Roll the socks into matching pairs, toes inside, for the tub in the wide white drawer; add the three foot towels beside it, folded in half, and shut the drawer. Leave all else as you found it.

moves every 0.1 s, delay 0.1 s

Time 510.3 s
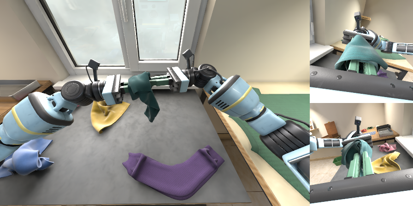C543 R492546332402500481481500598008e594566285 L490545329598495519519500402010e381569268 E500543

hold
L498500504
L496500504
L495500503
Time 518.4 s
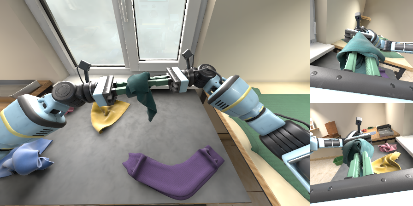C543 R491546331402500481481500598007e593566285 L483545327598495519519500402020e378570264 E500543

hold
hold
hold
hold
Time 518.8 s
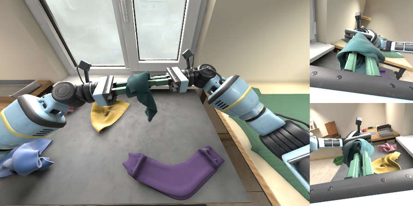C543 R491546331402500481481500598007e593566285 L483545327598495519519500402020e378570264 E500543

hold
hold
hold
hold
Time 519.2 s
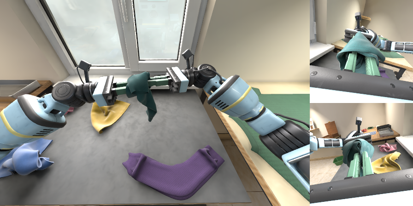C543 R491546331402500481481500598007e593566285 L483545327598495519519500402020e378570264 E500543

hold
hold
hold
hold
hold
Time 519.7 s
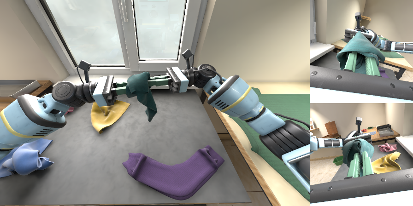C543 R491546331402500481481500598007e593566285 L483545327598495519519500402020e378570264 E500543

hold
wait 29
L500500500500500500492
hold
hold
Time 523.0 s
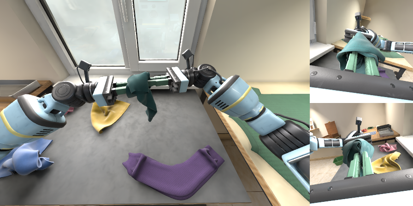C543 R491546331402500481481500598007e593566285 L483545327598495519519500402012e378570264 E500543

L500500500500500500497
hold
L500500500500500500503
hold
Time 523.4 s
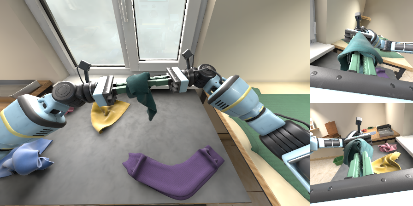C543 R491546331402500481481500598007e593566285 L483545327598495519519500402010e378570264 E500543

L498500500
L496500499
L494501499
L494502499
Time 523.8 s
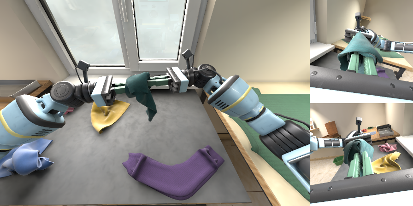C543 R491546331402500481481500598007e593566285 L482545327598495519519500402012e377570264 E500543

L495501499
L495500499
L494501499
L494501499
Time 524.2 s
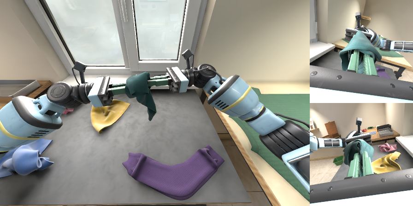C543 R491546331402500481481500598007e593566285 L480545327598495519519500402012e376570262 E500543

L495501499
L495501499
L494501499
L494501499
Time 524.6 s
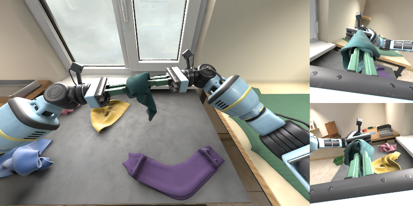C543 R491546331402500481481500598007e593566285 L477546326598495519519500402012e375570260 E500543

L495501499
L495501499
L494501499
L494501499
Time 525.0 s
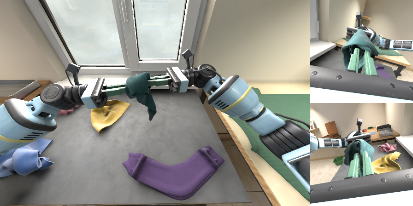C543 R491546331402500481481500598007e593566285 L474546326598495519519500402012e373570258 E500543

L495501499
L495501499
L493501498
L490501498
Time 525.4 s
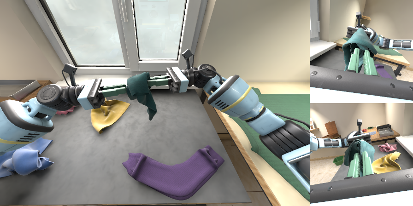C543 R491546331402500481481500598007e593566285 L472547325598495519519500402012e373571257 E500543

L489501498
L489500498
L493501499
hold
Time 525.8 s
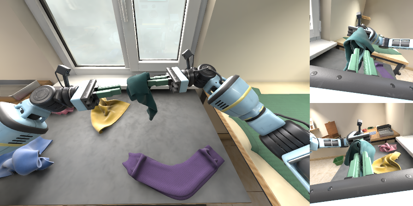C543 R491546331402500481481500598007e594566285 L468547324598495519519500402012e370571254 E500543

L500500500
hold
hold
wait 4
L498500500502498501500
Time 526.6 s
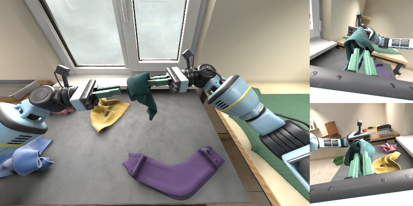C543 R491546331402500481481500598007e593566285 L467547324598495519519500402012e370571254 E500543

L496500500506496502500
L494501499510494504500
L492502499513492505500
L491501499515492506500
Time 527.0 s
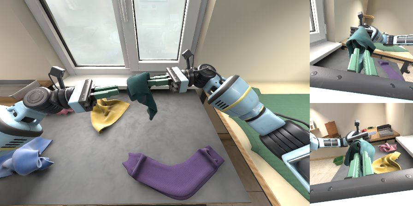C543 R491546331402500481481500598007e593566285 L465548324596497527527515405012e367569250 E500543

L491501499516492506500
L492501498516493507500
L492501498515494508500
L493500498515494508500
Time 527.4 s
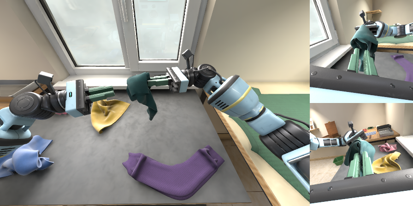C543 R491546331402500481481500598007e593566285 L462548323593499536534537413012e365568245 E500543

L493501498516494507500
L493501497516495508500
L493501497515495509500
L494500497515495509500
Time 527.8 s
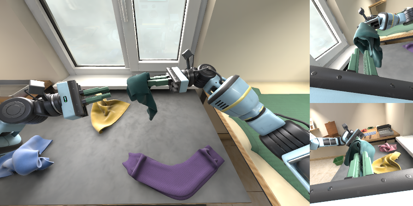C543 R491546331402500481481500598007e594566285 L459548322590501544534561428012e362567241 E500543

L495501497515496508500
L495501498516497509500
L495501497516497509500
L495500497515497509500
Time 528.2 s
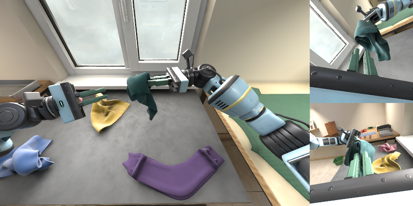C543 R491546331402500481481500598007e593566285 L456549321587502550528580447012e360565237 E500543

L495500497515497510500
L496500498515498510500
L496500498515498510500
L496501497515498510500
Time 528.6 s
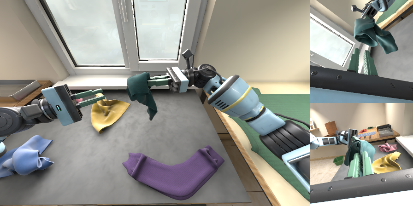C543 R491546331402500481481500598007e593566285 L454549320584503554515595471012e358563233 E500543

L497500497515498510500
L497500498515498510500
L497500498515498510500
L497500498515499511500
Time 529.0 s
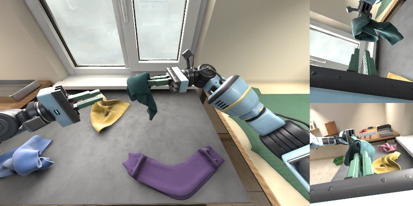C543 R491546331402500481481500598007e593566285 L453549319582503557501600494012e357562231 E500543

L497500498515499511500
L498500498515499510500e497493496
L498500498515499510500
L498500499514499511500
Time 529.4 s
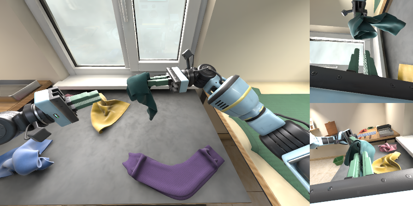C543 R491546331402500481481500598007e593566285 L452549318581503559484597517012e356560229 E500543

L498500499514499511500
L498500499515499511500
L498500498515499511500
L499500498514499511500
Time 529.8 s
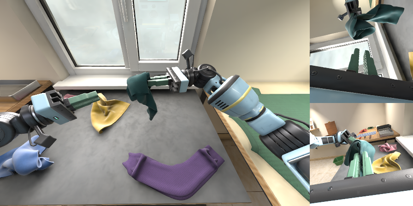C543 R491546331402500481481500598007e593566285 L451549318579503561470588535012e356559228 E500543

L499500499514499511500
L499499499515500511500
L499499499515500511500
L499500499514499511500
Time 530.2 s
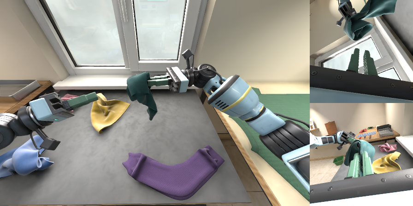C543 R491546331402500481481500598007e593566285 L450549317579503562456572553012e356559227 E500543

L499500499514499512500
L499500499514500512500
L499500500514500511500
L500500500514500511500
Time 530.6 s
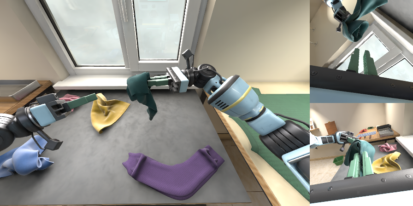C543 R491546331402500481481500598007e593566285 L450549317577503563444550566012e355558226 E500543

L500499500515500511500
L500499500515500511500
L500500500514500511500
L500500500514500512500
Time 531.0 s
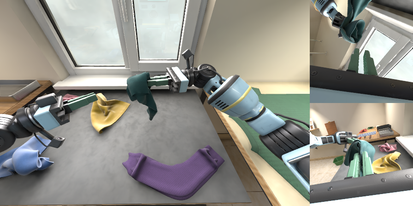C543 R491546331402500481481500598007e593566285 L450549317577502564438523575012e355558226 E500543

L500500500513500511500
L501500500508500506500
L500500500503500502500
hold
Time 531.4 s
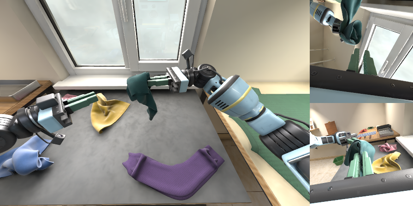C543 R491546331402500481481500598007e593566285 L450549317577502564436504577012e356558226 E500543

L500500500
hold
hold
L500499500506500505500
